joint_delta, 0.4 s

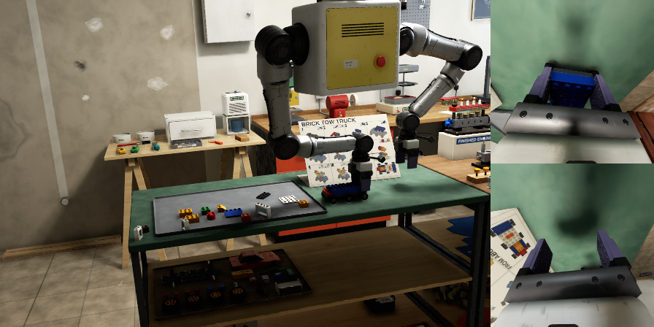R joints 18 82 -91 125 24 -46 -6, 140 -400 922, 0 0 -100, -98 19 0, 77. L joints 22 -8 -98 82 23 -88 -4, 140 -173 866, 0 0 -100, -98 19 0, 63. Torso joints 564. Camera -1247 892 1436, 89 -37 -26, -40 -92 -6

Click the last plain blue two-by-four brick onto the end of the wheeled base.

L500499500499500500499515
